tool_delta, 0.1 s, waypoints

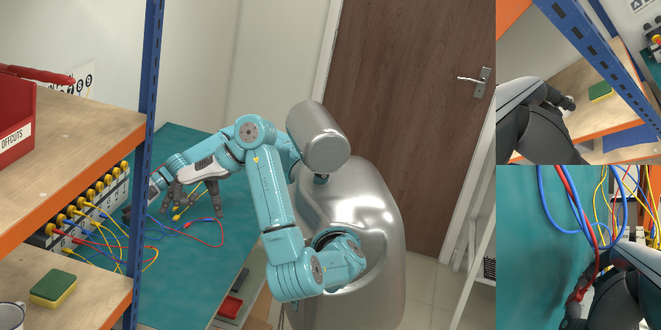R -226 1138 1776, -66 73 20, -29 0 -96, 4, tips 18 33 107, 20 59 108, 6 45 62. L -14 727 1176, 0 100 0, 100 0 9, 72, tips 15 12 123, 16 -105 124, 6 -44 74. Base. Camera 1938, 7 46 89, 99 -14 0

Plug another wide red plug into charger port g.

R513498509502501501496t501511494i501490494m500500500 L500500500500500500501t500500500i500500500m500500500 B500500500
